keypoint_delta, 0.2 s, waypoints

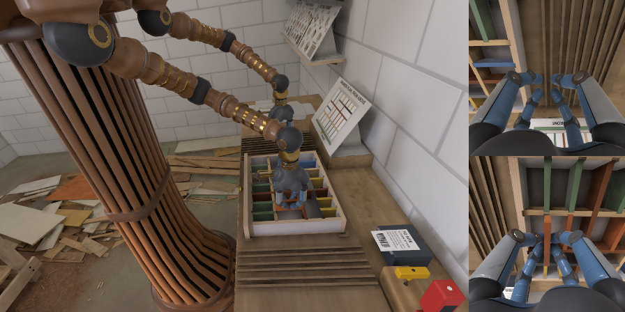R 119 669 630, -1 100 1, 72 0 69, 15, tips 0 -17 178, 17 2 178, 2 18 177, -17 -1 177. L 168 640 1084, 0 100 0, -66 0 75, 30, tips 0 24 179, 25 0 179, 0 -25 179, -24 0 179. Base. Camera 793, -8 56 82, 99 13 0

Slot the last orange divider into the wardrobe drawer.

R500500500512500510489500488t500507496i491491495m493492496r508507496 L488496552501500498496500504t500499500i500500500m500500500r500500500 B500500500
